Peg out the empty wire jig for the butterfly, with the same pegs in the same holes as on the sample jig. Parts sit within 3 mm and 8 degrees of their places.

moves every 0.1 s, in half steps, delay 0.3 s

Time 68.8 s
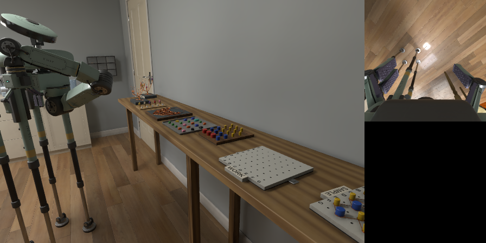C516 R334544471500600500471500404120e403524514

hold
B501499501
B502497502
B504495504
B507492506
B509489508
B511486509
B513483511
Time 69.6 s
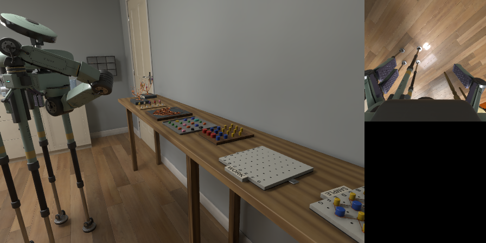C516 R336544470500600500472500404120e403524513

B515481514
B517478516
B519476517
B521474518
B523472520
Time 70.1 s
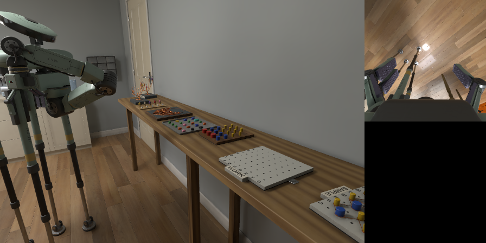C516 R344544463500600500476500403120e409524509

B525469522
B526467523
B528466524
B529465525
B530463527
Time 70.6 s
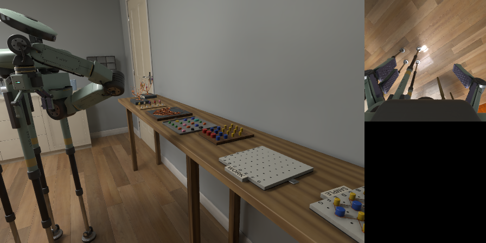C516 R359544450500600500483500401120e420524502

B531462528
B533460529
B534459529
B535458530
B535457531
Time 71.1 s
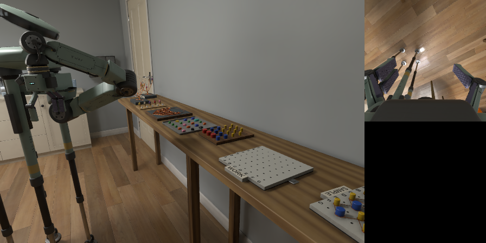C516 R381544435500600500493500400120e436524493

B535457531
B535457531
B537456532
B536456531
B536456531
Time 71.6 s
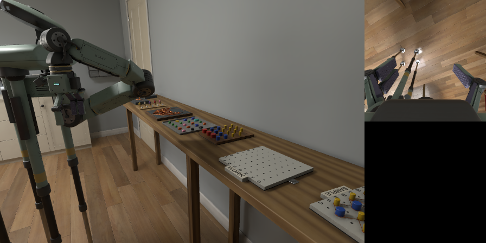C516 R408544421500600500505500400120e456524485

B535457531
B535457531
B535457531
B535458530
B534459529
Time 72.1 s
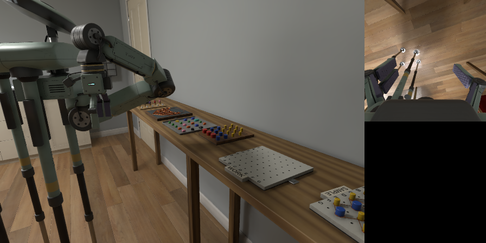C516 R438544410500600500517500401120e477524480

B533460529
B531462528
B530463527
B529464526
B528466524
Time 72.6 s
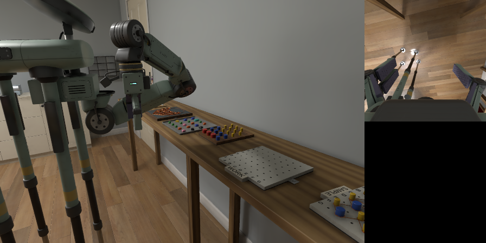C516 R467544403500600500528500404120e498524477

B527467523
B525469522
B524471521
B522473519
B520475518
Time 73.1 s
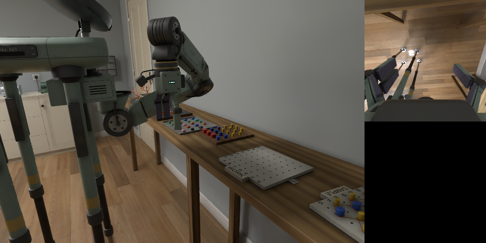C516 R491544400500600500537500407120e516524476

B517478516
B516480514
B514483512
B511486510
B509488508
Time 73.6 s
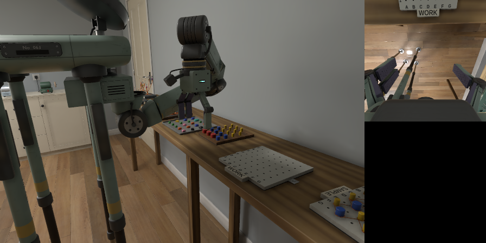C516 R509544399500600500544500410120e529524477

B507491506
B505493505
B503496503
hold
hold
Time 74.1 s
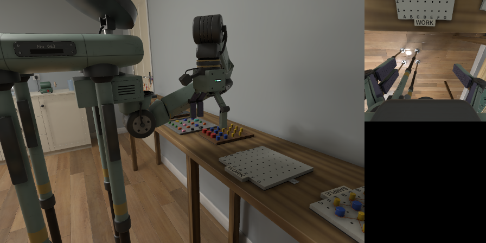C516 R517544399500600500547500411120e536524477

R500502510500496500460e491494516
R501504526500492500460e481488538
R502506546500488500460e462480567
R505510562500484500460e446476587
R505514582500484500460e430484602
